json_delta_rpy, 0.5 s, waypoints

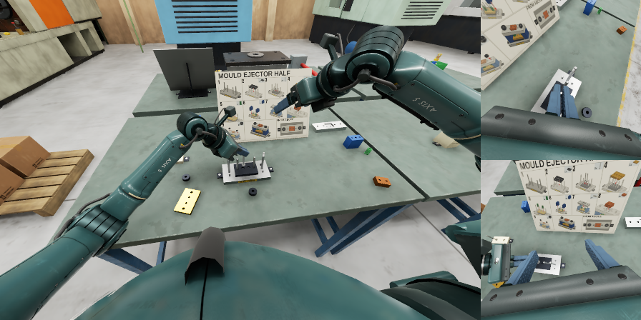R 509 -225 1127, 68 19 -71, 27 -96 0, 91. L 505 -87 971, 23 -67 -71, -95 -32 0, 5. Base. Head -9 46. Camera 109 -12 1342, 69 -11 -71, -15 -99 0

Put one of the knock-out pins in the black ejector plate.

{"left": {"position": {"x": -1.0, "y": 2.6, "z": -19.4}, "grip": 0.00}, "base": {"forward": 0.0, "left": -0.2, "turn_left": 0.0}}
